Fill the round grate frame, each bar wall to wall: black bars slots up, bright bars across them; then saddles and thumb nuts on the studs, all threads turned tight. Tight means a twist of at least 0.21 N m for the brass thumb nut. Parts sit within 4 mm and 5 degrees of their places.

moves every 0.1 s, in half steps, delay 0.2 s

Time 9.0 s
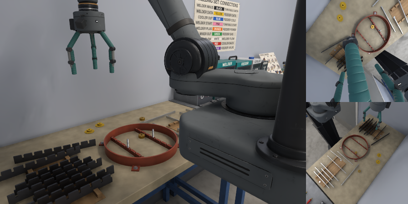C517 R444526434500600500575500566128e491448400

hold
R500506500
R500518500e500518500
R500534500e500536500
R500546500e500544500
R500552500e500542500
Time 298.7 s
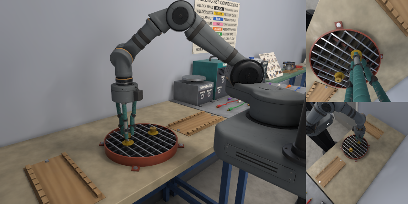C517 R471587436500600499414500449028e520481432

R502502499
R503504496
R503506496
R502508499
R500510500
R500510500
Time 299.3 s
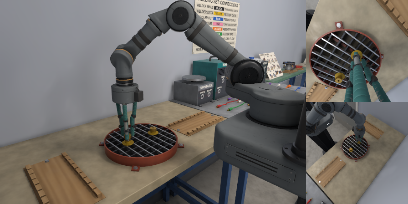C517 R471588435500600499414500449028e520482432

hold
R500500500
hold
hold
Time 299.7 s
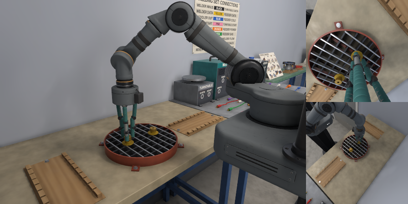C517 R471589435500600499414500449028e519482432

hold
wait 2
R500500500500544500500
R500500500500586500500
R500500500500600500500
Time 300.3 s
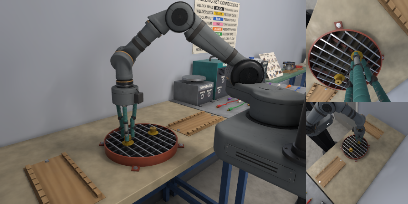C517 R471589435500600499412500453028e519482432

R500500500502602499500
R500500500502602499500
R500500500502600499500
R500500500502600499500
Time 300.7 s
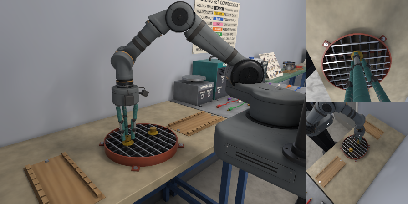C517 R471589435500600499402500519028e519482432

R500500500502602499500e506508499
R500500500502602499500
R500500500502602499500
R500500500502602499500
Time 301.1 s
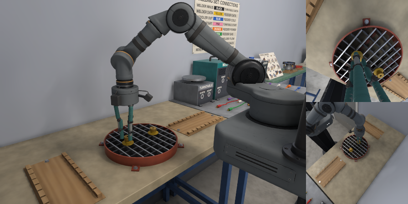C517 R471589435500600500451500587028e520483431

R500500500503602501500
R500500500503602501500
R500500500501602502500
R500500500501602502500
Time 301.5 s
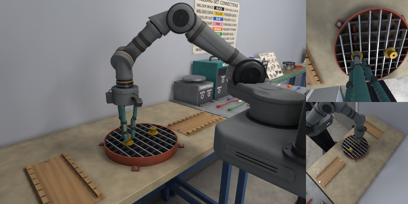C517 R471590435500600500527500596028e520483431

R500500500501602502500
R500500500501604502500
R500500500503608501500
R500498500503608501500
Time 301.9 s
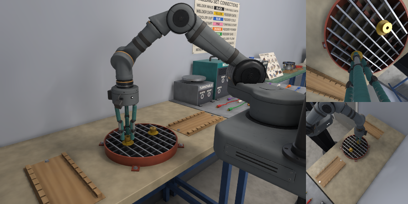C517 R471590435500600500587500548028e520483431

R500498500503608501500e506508499
R501498502501608502500
R501498502501608502500
R500498500500610500500
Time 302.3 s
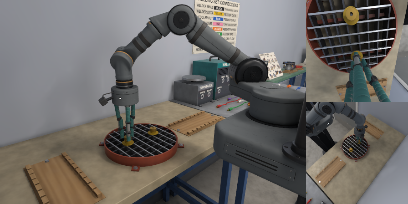C517 R471590435500600500595500468028e521484431

R500498500500610500500
R500496500502608499500
R500496500502602499500
R500496500500562500500
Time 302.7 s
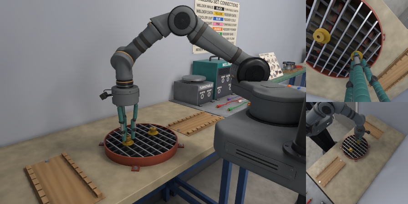C517 R471590435500600500539500408028e521485432

R500496500500520500500
hold
hold
R500500500
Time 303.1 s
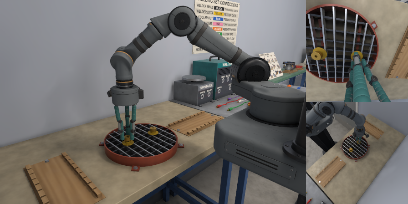C517 R471590435500600500502500400028e521485432

hold
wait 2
R500498500500454500510
R500498500500408500500
R500498500500392500500
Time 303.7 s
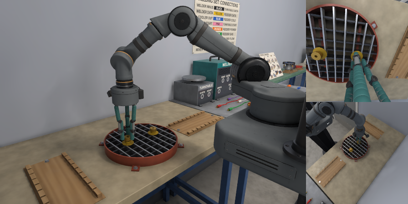C517 R471590435500600500502500400028e521485432

R501500502500390500500
R501502502500390500500
R500502500500390500500
R500500500500390500500
